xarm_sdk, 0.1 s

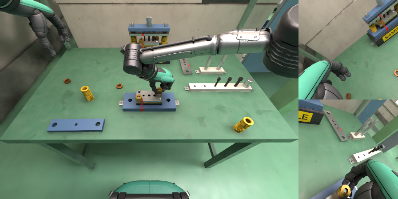R 497 -43 74, 0 -3 -100, 54 -84 3, 17, tips 12 31 124, 23 64 125, 6 61 125, -10 43 56, -22 42 51. L 516 286 261, -1 1 -100, -100 0 1, 71, tips 15 -4 124, 24 -89 125, 6 -89 125, -10 -40 66, -21 -39 59. Base. Head 0 44. Camera 136 0 462, 62 0 -79, 0 -100 0
right.set_servo_cartesian([497.3, -43.2, 73.8, 178.5, 1.1, 32.7])
right.set_gripper_position(147)
right.move_thumb(12.0, 30.6, 124.0)
right.move_index(23.5, 63.6, 125.3)
right.move_middle(6.1, 60.8, 124.6)
right.move_ring(-10.1, 43.4, 55.5)
right.move_little(-22.2, 41.7, 50.6)
left.set_servo_cartesian([516.1, 286.5, 260.9, 179.4, 0.4, -89.9])
left.set_gripper_position(625)
left.move_thumb(15.2, -3.7, 124.3)
left.move_index(23.6, -89.3, 125.3)
left.move_middle(5.9, -89.3, 125.4)
left.move_ring(-10.2, -40.5, 66.0)
left.move_little(-21.1, -39.3, 59.2)
base.move(0.0, 0.0, 0.0)
head.move(0.1, 44.2)

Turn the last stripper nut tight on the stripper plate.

right.set_servo_cartesian([499.3, -41.9, 73.9, 178.6, 1.1, 2.4])
right.set_gripper_position(13)
right.move_thumb(20.4, 52.3, 117.0)
right.move_index(22.3, 54.9, 122.4)
right.move_middle(6.0, 54.4, 121.7)
right.move_ring(-10.5, 42.8, 55.8)
right.move_little(-21.9, 41.7, 50.5)
left.set_servo_cartesian([517.1, 286.9, 259.8, 179.3, 0.3, -89.9])
left.set_gripper_position(624)
left.move_thumb(15.2, -4.0, 124.3)
left.move_index(23.6, -89.4, 125.2)
left.move_middle(5.9, -89.5, 125.4)
left.move_little(-21.5, -39.3, 58.6)
